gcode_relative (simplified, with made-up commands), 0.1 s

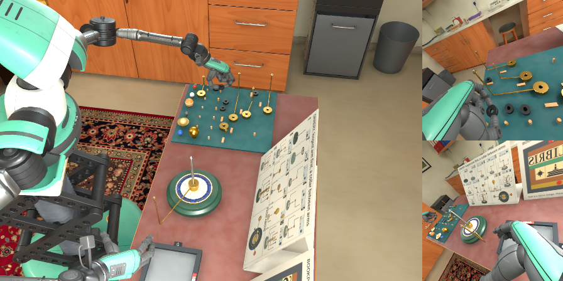R 296 -336 924, -8 88 -48, 96 -5 -27, 96, tips 15 -12 123, 21 106 124, 4 106 125, -13 107 122, -28 104 102. L 595 349 808, 3 -21 -98, -99 -12 -1, 8, tips 17 -30 106, 18 -63 108, 6 -43 67, -10 -41 60, -21 -40 55. Base. Camera 493 -870 1869, 3 67 -74, 100 -7 -2

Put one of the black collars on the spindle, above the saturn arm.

T2 G91 G1 X-12.5 Y-15.0 Z11.1 A0.0 B0.1 C-2.1 S5.5
